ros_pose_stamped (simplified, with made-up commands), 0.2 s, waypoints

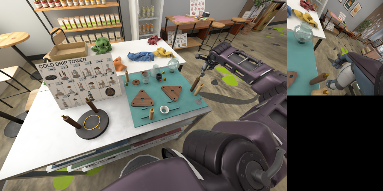R 384 -601 1010, -1 0 -100, 50 -86 0, 40, tips 12 13 104, 20 65 105, 6 66 105, -8 33 56, -18 33 50. Base. Head -28 52. Camera 117 -39 1397, 55 -29 -78, -46 -89 0
pose: {position: {x: 0.3842, y: -0.6013, z: 1.0096}, orientation: {x: 0.966, y: 0.260, z: -0.003, w: 0.000}}
gripper: {position: 0.0400}
thumb: {thumb_x: 0.0123, thumb_y: 0.0131, thumb_z: 0.1044}
index: {index_x: 0.0199, index_y: 0.0653, index_z: 0.1049}
middle: {middle_x: 0.0056, middle_y: 0.0662, middle_z: 0.1049}
ring: {ring_x: -0.0082, ring_y: 0.0334, ring_z: 0.0557}
little: {little_x: -0.0176, little_y: 0.0325, little_z: 0.0498}
base: {forward: 0.0000, left: 0.0000, turn_left: 0.000}
head: {pan: -0.481, tilt: 0.900}

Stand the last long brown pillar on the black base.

pose: {position: {x: 0.3855, y: -0.6020, z: 0.9981}, orientation: {x: 0.966, y: 0.260, z: -0.003, w: 0.000}}
gripper: {position: 0.0399}
thumb: {thumb_x: 0.0123, thumb_y: 0.0128, thumb_z: 0.1044}
index: {index_x: 0.0197, index_y: 0.0658, index_z: 0.1048}
middle: {middle_x: 0.0058, middle_y: 0.0657, middle_z: 0.1047}
ring: {ring_x: -0.0082, ring_y: 0.0334, ring_z: 0.0558}
little: {little_x: -0.0180, little_y: 0.0328, little_z: 0.0501}
